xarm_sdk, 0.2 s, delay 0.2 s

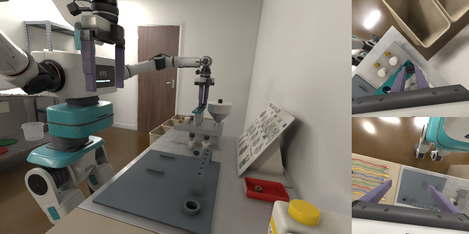R 331 -252 347, 0 0 -100, 0 100 0, 128. L 560 431 209, 0 0 -100, 66 75 0, 28. Base. Camera 637 -724 394, -20 95 -24, 97 22 6
right.set_servo_cartesian([330.6, -251.8, 347.2, 180.0, 0.0, 180.0])
right.set_gripper_position(850)
left.set_servo_cartesian([559.8, 430.6, 209.0, 179.8, 0.1, 138.9])
left.set_gripper_position(187)
base.move(0.0, 0.0, 0.0)

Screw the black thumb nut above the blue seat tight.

right.set_servo_cartesian([330.7, -251.8, 347.2, 180.0, 0.0, 180.0])
left.set_servo_cartesian([559.6, 430.4, 209.0, 179.8, 0.0, 89.5])
left.set_gripper_position(0)
